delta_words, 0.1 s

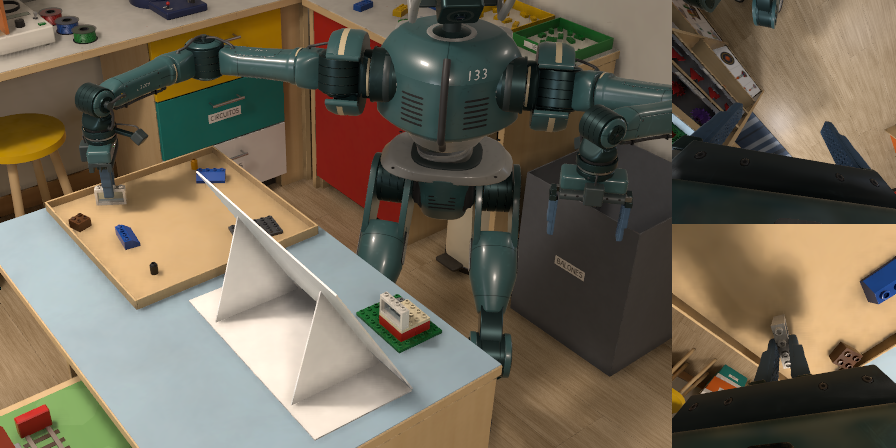R -484 1040 1698, 0 100 0, 7 0 -100, 14. L 445 948 1403, 0 100 0, 98 0 -18, 110. Base. Camera 1079, 0 55 83, 100 0 0

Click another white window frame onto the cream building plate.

R right 2 up 20 near 1 tipaway 0 close 14 B500500500
